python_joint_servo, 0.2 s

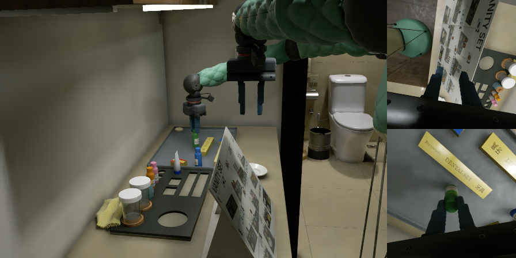R joints 49 77 -63 94 80 -76 -20, 678 -672 99, 0 0 -100, -58 81 0, 20. L joints 103 39 -96 128 100 -86 -16, 568 54 381, 0 0 -100, 97 -24 -1, 30. Torso joints 855. Base. Camera 740 921 620, -3 -95 -31, -100 5 -4
right.servo_j([0.847, 1.353, -1.108, 1.641, 1.399, -1.332, -0.350])
right.gripper.move(0.020)
left.servo_j([1.804, 0.682, -1.669, 2.231, 1.740, -1.501, -0.283])
left.gripper.move(0.030)
torso.move(0.855)
base.move(0.000, 0.000, 0.000)

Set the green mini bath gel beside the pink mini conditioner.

right.servo_j([0.877, 1.348, -1.085, 1.671, 1.402, -1.390, -0.323])
right.gripper.move(0.013)
left.servo_j([1.804, 0.683, -1.669, 2.231, 1.740, -1.501, -0.284])
